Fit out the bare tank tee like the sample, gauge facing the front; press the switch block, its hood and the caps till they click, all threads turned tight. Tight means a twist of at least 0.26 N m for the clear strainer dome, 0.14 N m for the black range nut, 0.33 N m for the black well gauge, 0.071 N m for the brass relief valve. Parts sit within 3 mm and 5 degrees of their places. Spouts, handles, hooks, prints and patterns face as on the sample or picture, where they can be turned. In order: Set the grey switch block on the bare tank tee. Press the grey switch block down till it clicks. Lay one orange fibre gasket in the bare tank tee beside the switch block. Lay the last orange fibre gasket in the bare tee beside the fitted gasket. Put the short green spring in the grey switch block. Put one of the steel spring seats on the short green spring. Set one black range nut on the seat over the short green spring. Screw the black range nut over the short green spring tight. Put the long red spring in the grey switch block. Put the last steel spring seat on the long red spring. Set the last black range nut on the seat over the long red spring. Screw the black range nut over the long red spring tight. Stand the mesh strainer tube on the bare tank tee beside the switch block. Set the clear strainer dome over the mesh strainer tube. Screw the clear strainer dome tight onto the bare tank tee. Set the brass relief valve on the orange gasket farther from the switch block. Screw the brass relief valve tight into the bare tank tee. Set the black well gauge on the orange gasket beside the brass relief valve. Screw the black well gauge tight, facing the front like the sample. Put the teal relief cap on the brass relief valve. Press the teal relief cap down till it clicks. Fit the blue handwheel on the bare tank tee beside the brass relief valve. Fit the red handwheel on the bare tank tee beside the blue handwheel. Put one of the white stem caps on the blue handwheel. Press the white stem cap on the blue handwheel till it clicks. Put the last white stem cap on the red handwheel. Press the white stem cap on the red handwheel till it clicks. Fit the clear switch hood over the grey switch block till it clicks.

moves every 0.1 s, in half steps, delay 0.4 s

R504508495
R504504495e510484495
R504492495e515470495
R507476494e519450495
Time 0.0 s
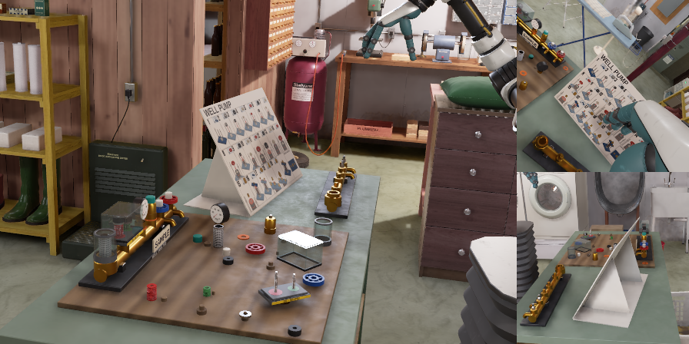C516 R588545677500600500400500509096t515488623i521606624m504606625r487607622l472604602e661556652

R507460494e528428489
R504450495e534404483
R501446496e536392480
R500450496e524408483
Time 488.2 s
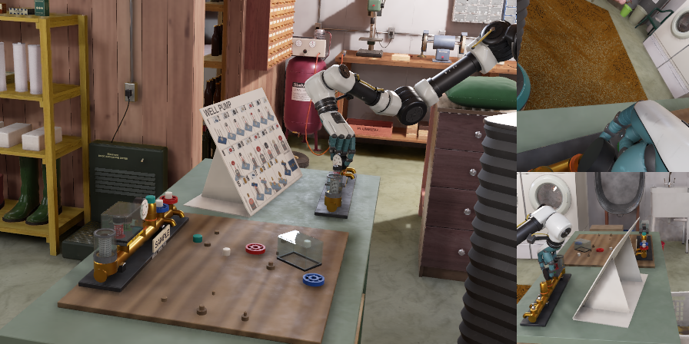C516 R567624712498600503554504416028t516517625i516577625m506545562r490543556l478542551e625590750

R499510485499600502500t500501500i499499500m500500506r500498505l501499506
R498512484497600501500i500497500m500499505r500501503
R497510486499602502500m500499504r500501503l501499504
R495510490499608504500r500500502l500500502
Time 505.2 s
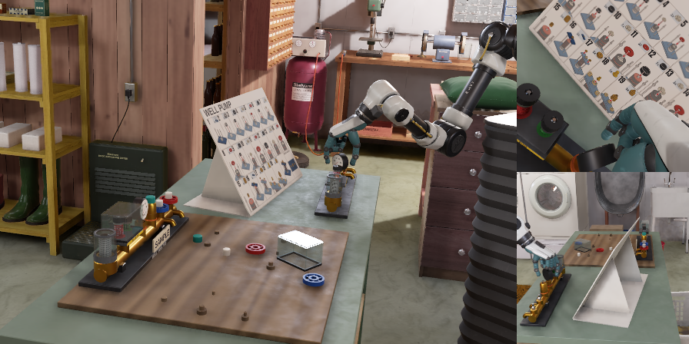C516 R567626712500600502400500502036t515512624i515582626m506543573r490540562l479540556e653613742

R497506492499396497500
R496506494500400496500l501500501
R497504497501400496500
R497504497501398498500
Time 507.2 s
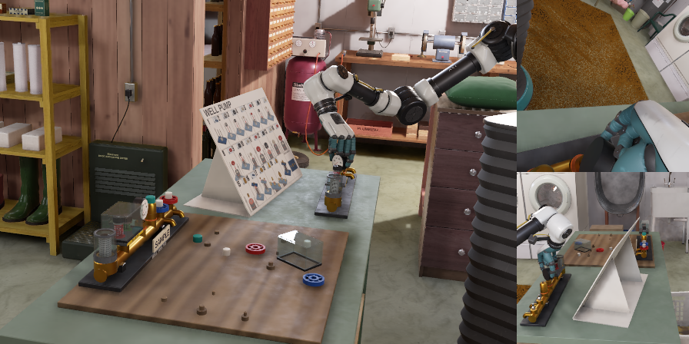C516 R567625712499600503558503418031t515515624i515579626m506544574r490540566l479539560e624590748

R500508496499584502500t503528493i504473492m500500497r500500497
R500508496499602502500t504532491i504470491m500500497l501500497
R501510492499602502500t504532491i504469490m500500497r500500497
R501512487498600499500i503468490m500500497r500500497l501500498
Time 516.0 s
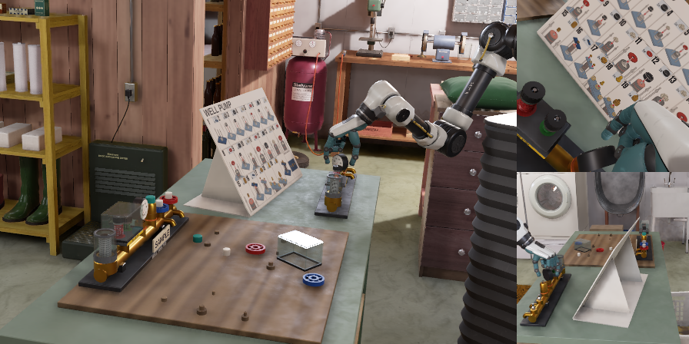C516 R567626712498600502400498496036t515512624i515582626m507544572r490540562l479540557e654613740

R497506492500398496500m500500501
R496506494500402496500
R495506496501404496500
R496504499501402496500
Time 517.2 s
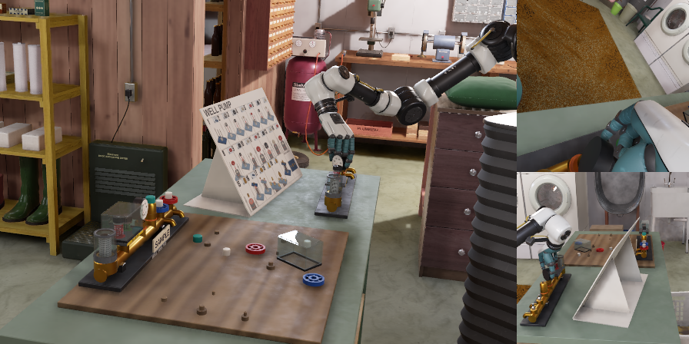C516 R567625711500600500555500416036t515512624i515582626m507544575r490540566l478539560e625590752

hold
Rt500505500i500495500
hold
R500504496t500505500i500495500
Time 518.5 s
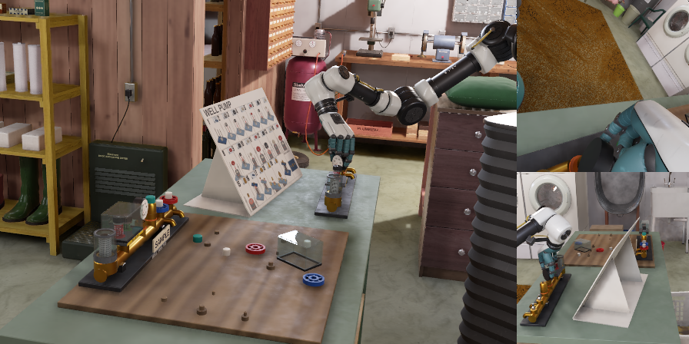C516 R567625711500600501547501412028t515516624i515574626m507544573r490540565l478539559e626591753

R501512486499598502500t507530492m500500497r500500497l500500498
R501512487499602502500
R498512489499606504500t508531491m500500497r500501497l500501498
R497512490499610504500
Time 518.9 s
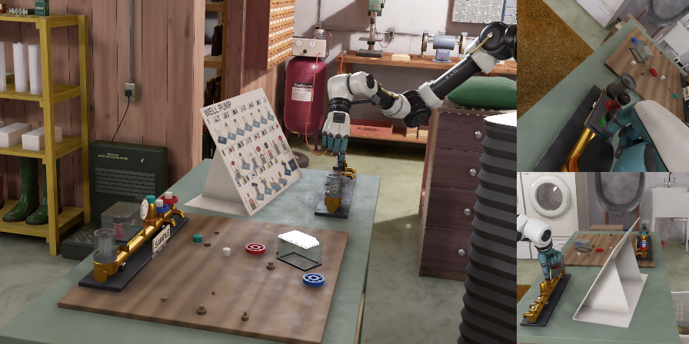C516 R566625712499600501477500403025t512519624i520574626m507544569r490540561l479540555e635596771

R497510490500610504500m500500497l500501498
R499510491501612503500m500501498r499501499
R499510491501614503500
R498508493501616503500
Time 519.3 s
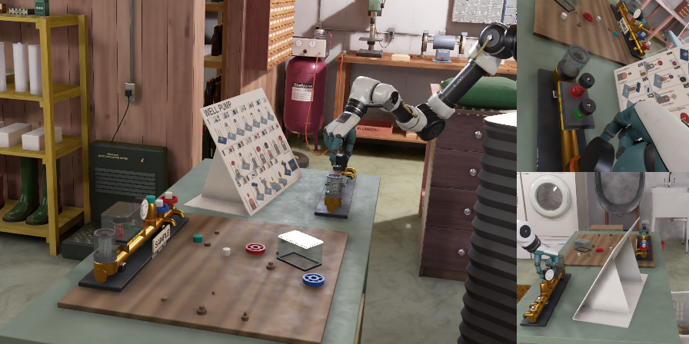C516 R567625712499600500420499441026t513518624i516574626m507544566r490540558l479540553e646607764

R498508493501614503500t508530492i504468490r500501499
R498508493501616503500
R499506491501600503500
R497506490501558503500i502466488r500501499
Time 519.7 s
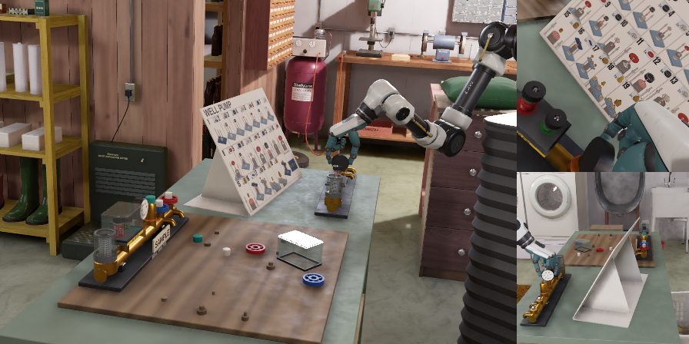C516 R567625712499600501400499504026t513519624i516575626m507544563r490541557l478541552e655613738

R497506492501522503500
Rt509530492i503467489
hold
R500500494
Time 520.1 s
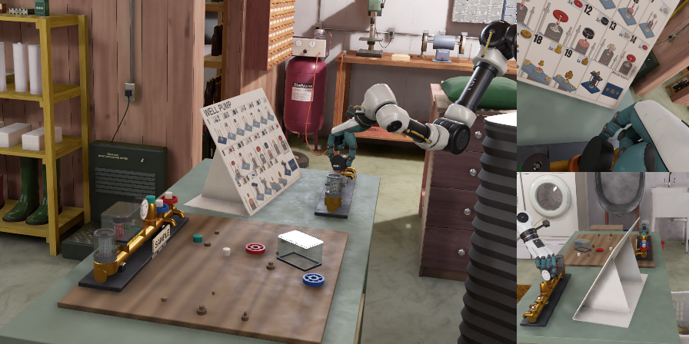C516 R567625712499600503437497577026t514519624i518575626m507545563r490542556l478541551e650607721

R497500490t505530491i502466488
hold
hold
Ri502467489
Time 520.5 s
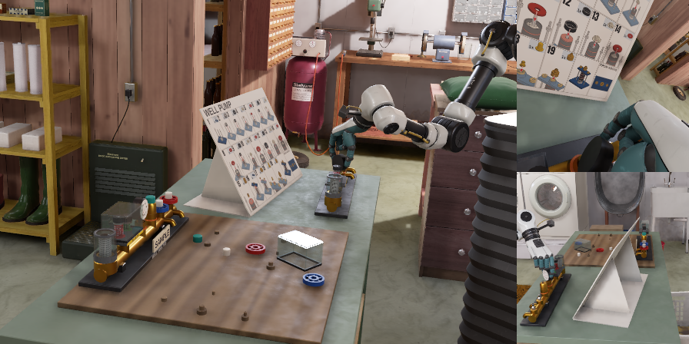C516 R568625712498600503444497583026t516519624i518575626m507545563r490543556l478541551e649605719

hold
R497502492t503517497i502481496
R497504492t498501500i502498500
R495506492502496501500t498498500i502502500
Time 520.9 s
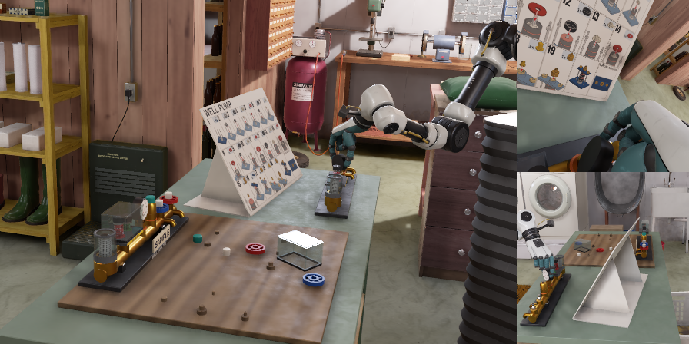C516 R568625712499600503444497583026t516519624i516575626m507545563r490543556l478541551e649605719

R495508492500490500500t498496500i502503500
R496508494501468498500t500492500i502506500m500499502r500499502l500499502
R497508497501432498500t499494500i501505500m500499506r500498504
R499508497501404498500m500498507l501498505
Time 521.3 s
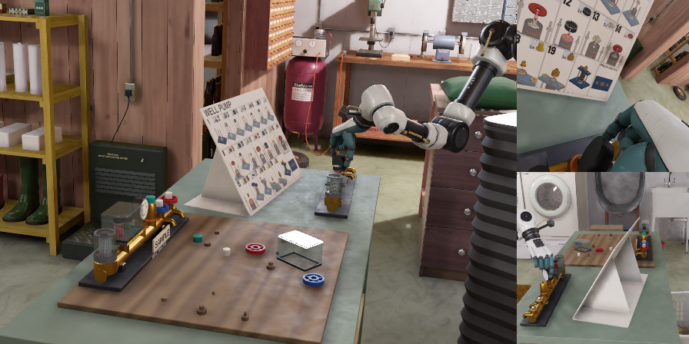C516 R568625712498600503444497583027t518519624i514577626m507545563r490543556l478541551e649605719

R499508497501392498500t499500500i499499500m500499507r500499506l500499503
R498508495501388498500m500500505
R497508492500388500500r500500504l500500502
R497508490500388500500m500501502r500500502
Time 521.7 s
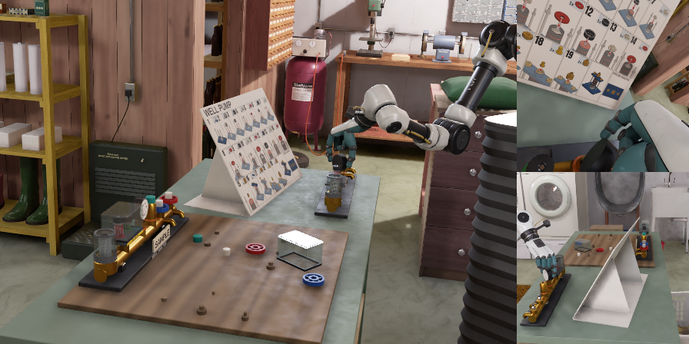C516 R567625711499600503426497567036t516512624i516583626m507544565r490542558l478541553e652608723

R498508489501390498500r500500502
R500508489501392498500r500500502l501500502
R499506491500394496500
R498506493500396496500
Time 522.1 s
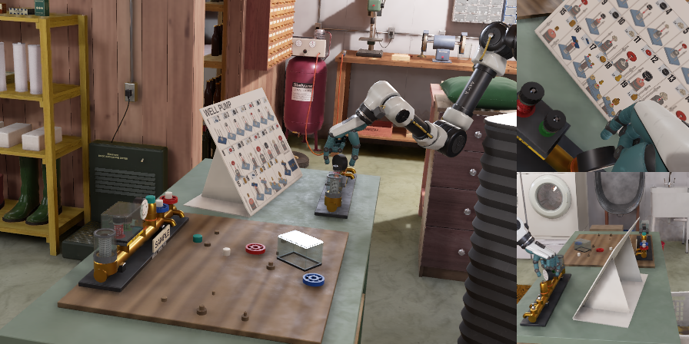C516 R566626712498600502400498497035t515512624i515582626m507543573r490541563l478540556e654613743

R497506492500400496500l500500501
R496508494500402496500
R497506497501402496500
R496504499501400498500
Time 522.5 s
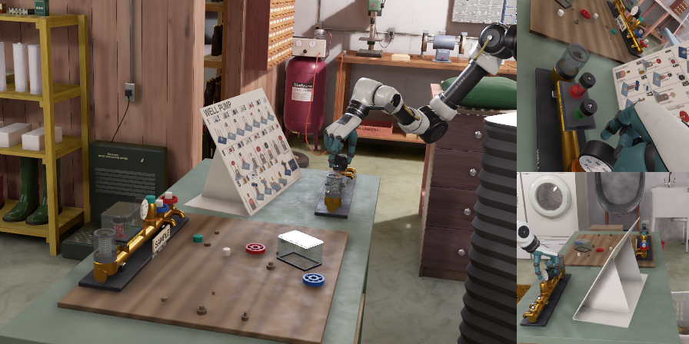C516 R567626711497600501423499436036t515512624i515582626m507544574r490541566l479539558e645605766

R497502497501396498500
R500504496501392496500
R501504492500418496500
R503504493500458496500
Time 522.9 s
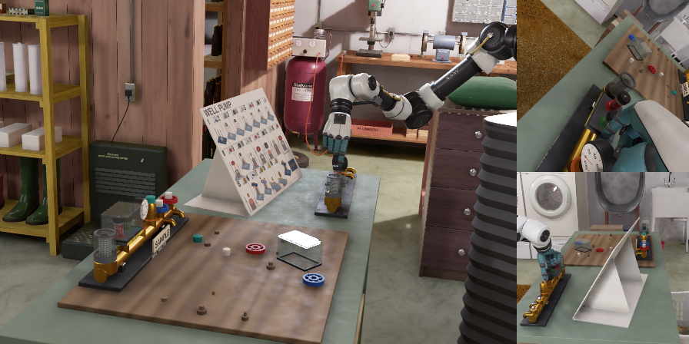C516 R567626711499600501490501400036t515512624i515582626m507544574r490541566l479539559e634595768

R501506496
hold
hold
hold
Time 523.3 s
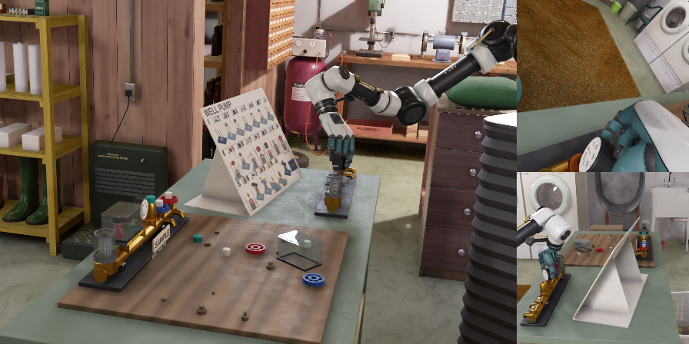C516 R567625712499600500550501413036t515512624i515582626m507544574r490541566l479539559e624590750

R501504492t500502500i500499500
Rt500505500i500496500
R502504494
R501506496502500501500t500504500i500495500
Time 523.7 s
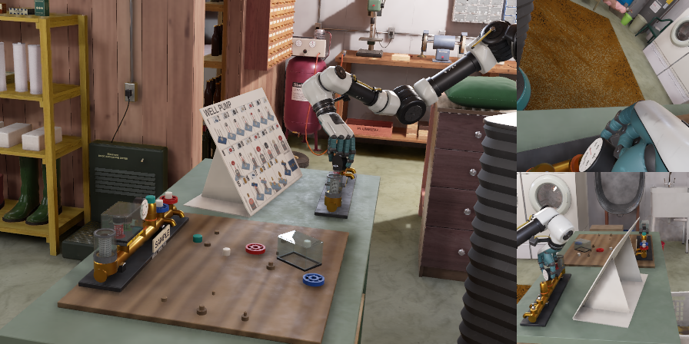C516 R567625712500600500558500419036t515512624i515582626m507544574r490541566l479539559e624589749

Rt500499500i500494500
R500506494500508500500i499494500
R500506494500544500500t500505500i500493499
R500506496502582501500t502519497i502483496m500500498r500500497l500500498
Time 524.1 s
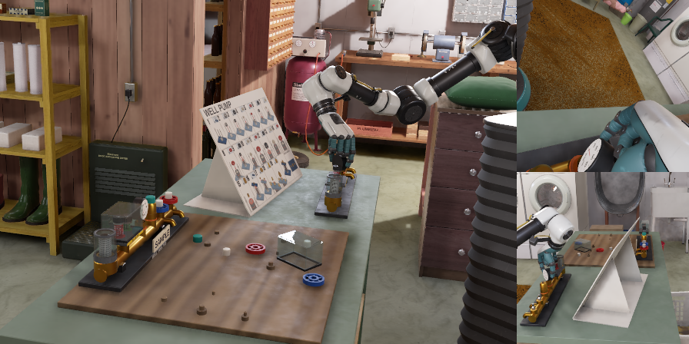C516 R567625711500600500558500419032t515515624i515580626m507544574r490541566l479539559e624589749

R500508496500600500500t503530493i504473492m500500497
R501510492499600502500t504531492i504469490m500500497r500500497l501500497
R500510489499598502500t504532491i504467489m500500497r500500497
R501512487499596502500m500500497r500500497l501501498
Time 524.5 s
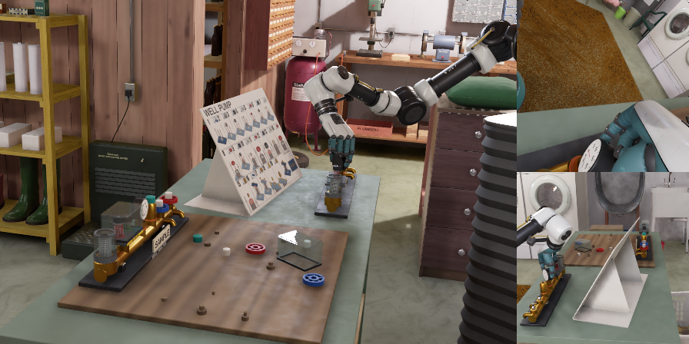C516 R567625711500600500548500412030t514514625i515575626m507544574r490541566l479539559e626591753

R499512487499598502500m500500497r500500497l501501498
R499512487499600502500t505531491m500500497r500500497l500500498
R498510489499604502500m500500497l500500498
R498510489499606504500m500500497r500501497l500500498
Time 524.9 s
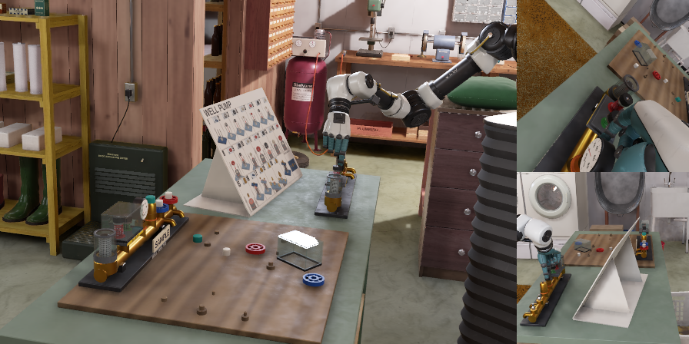C516 R567625712499600501489500401026t514518624i515575626m507544571r490541563l479539557e635596771

R497510490500606504500
R499510491500610504500t507531491m500501497l500501498
R498508493501612503500
R498508493501614503500r499501499
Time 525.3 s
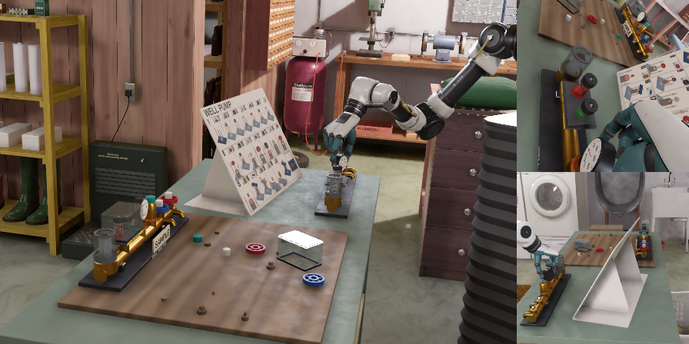C516 R567625712499600500422499438026t513519624i516575626m507544567r490540559l479540554e646606765

R498506493501616503500
R500506494501614503500
R500506494501598503500
R498506493501558503500
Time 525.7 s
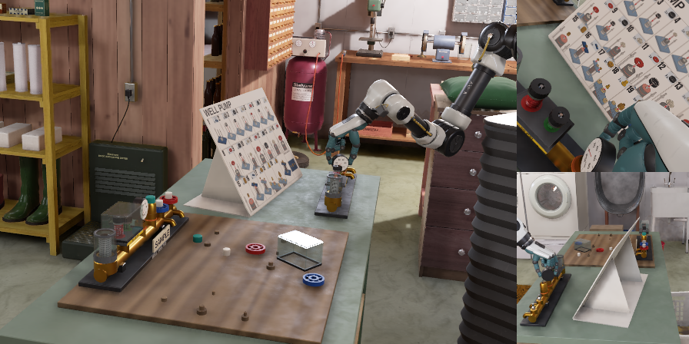C516 R567625712498600501400498507026t512519624i516575626m507545563r490541557l479541552e655613740

R498504493502522501500
Rt507530491r500501499l500501500
hold
Rt506526494i502471492
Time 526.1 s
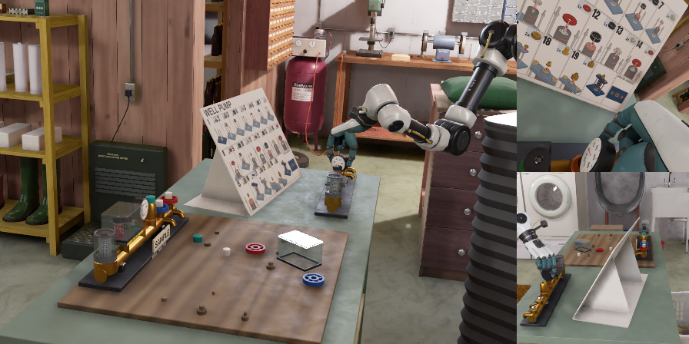C516 R567626712498600502431497573026t514519624i516576626m507545563r490542556l478541551e652608722

Rt502511498i500488498
Rt499499500i501501500r500499500l500499500
R498506493500494500500t499497500i502502500
R498506493500484500500t499495500i501504500
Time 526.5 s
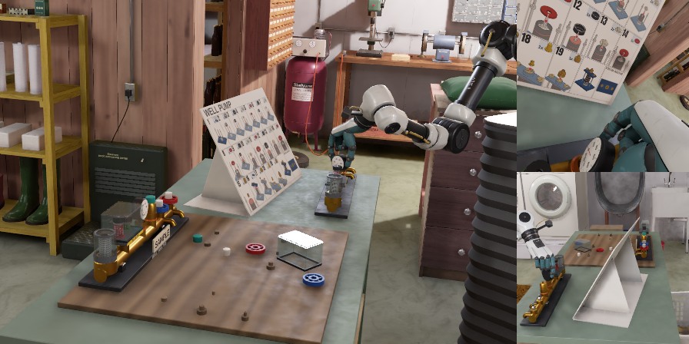C516 R567625712499600503438497579026t514519624i516575626m507545563r490543556l478542551e650606720

R500508496501454498500t500492500i500505500m500499504r500499502l500500501
R499508497501420498500t500495500m500499506r500499506l501498506
R499508497501400498500t501498500i499501499m500500507r500499505l501499504
R498506495500392500500i499499499m500500506
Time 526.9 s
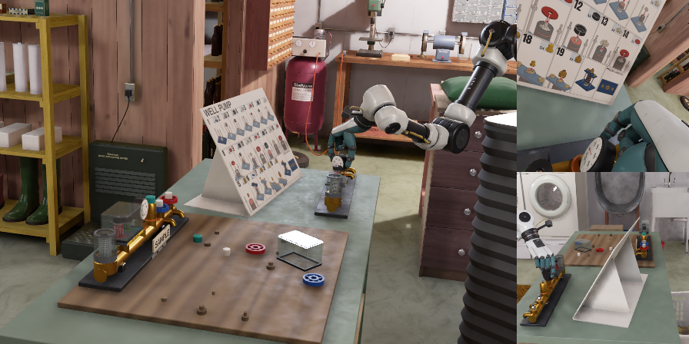C516 R567625711498600503437497578029t514518624i516579626m507545563r490542556l478541551e650607720

R497506492500390500500m500500505r500500502l501499503
R497508490500390500500i500499500r500500502
R497508490501392498500m500500502r500500502
R497508490501392498500r500500502l500500502
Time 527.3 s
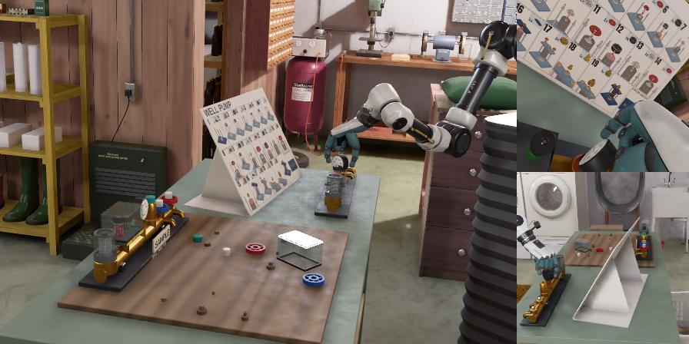C516 R567626712499600503413498549037t514512624i516583626m507544567r490541560l478540554e655612730

R497508490501394498500r500500502
R499508491500394496500r500500502
R498506493500396496500
R496506494500400496500
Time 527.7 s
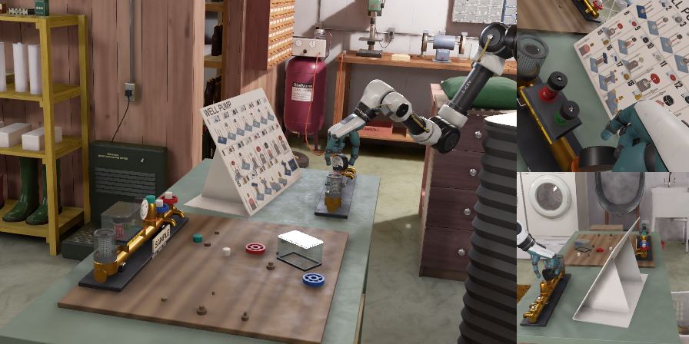C516 R567626712497600502406498465036t515512624i515581625m507544573r490541563l479539558e651611754

R495506496501402496500
R497504497501398496500
R497502497499398497500
R500504496499394497500
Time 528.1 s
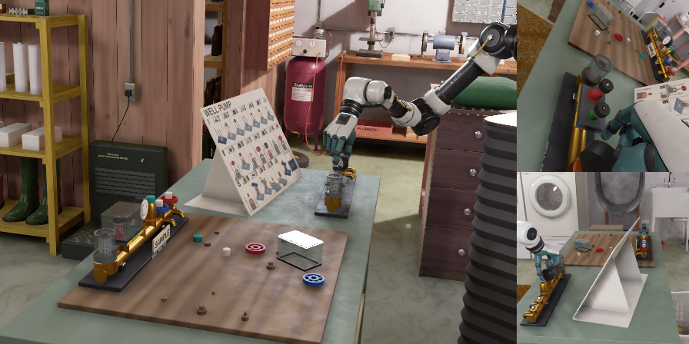C516 R568626711498600501446500416035t515512624i515581625m507544574r490541565l479539559e640600770

R500504494501410498500
R504504491501446496500
hold
R501506496
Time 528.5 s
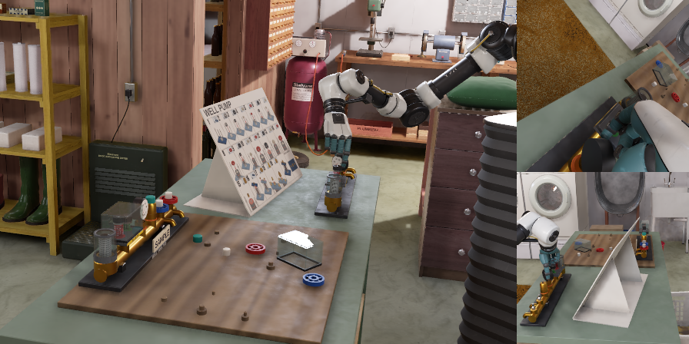C516 R567626712499600501512501401035t515512624i515581625m507544574r490541566l479539559e629593762

hold
Rt500505500i500495500
hold
R500504496t500505500i500495500
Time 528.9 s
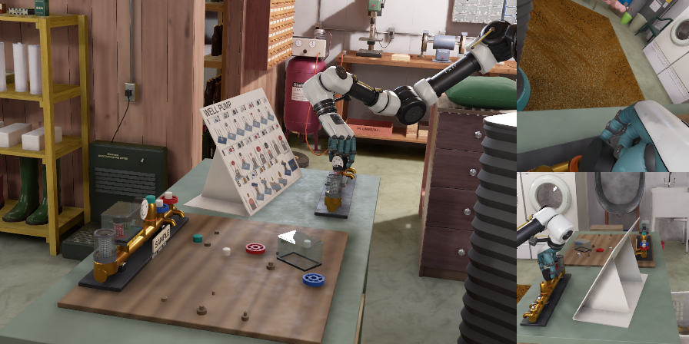C516 R567625711500600500558500419035t515512624i515581625m507544574r490541566l479539559e624589749

Rt500504500i500496500
Rt500499500i500499500
R500506496500500500500t501514498i501485498m500500499r500500499l500500499
R500506496500506500500t503530492i504470491m500500497r500500497l501500497
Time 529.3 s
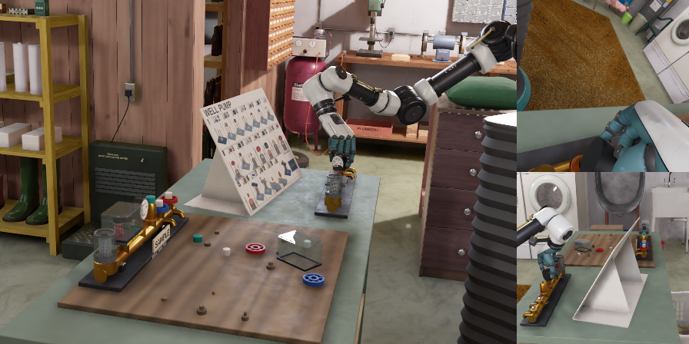C516 R567625712500600500558500419031t515515624i515578625m507544574r490541566l479539559e624589749

R499506497502542501500t504542485i506459483
R499508497502584501500m500500497r500500497l501501497
R500508496501602503500t505542485i505458483m500500497r500500497l501501497
R501510492499602502500m500500497
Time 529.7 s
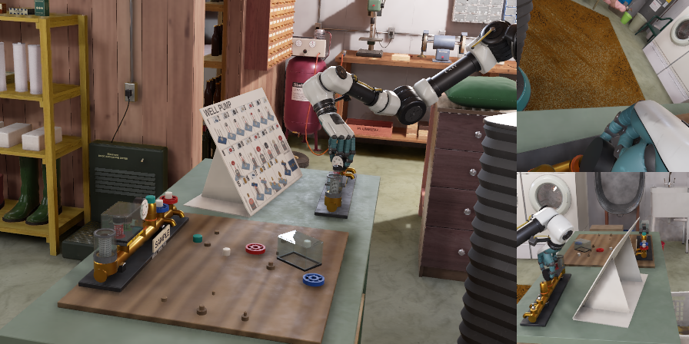C516 R567625712500600500558500418027t515517624i515575625m507544573r490541565l478539559e624589749

R501512487499598502500t505540485i507457482m500500497r500500497l500500498
R499514487500596500500
R499514487499598502500m500500497r500501497l500500498
R496512488499602502500
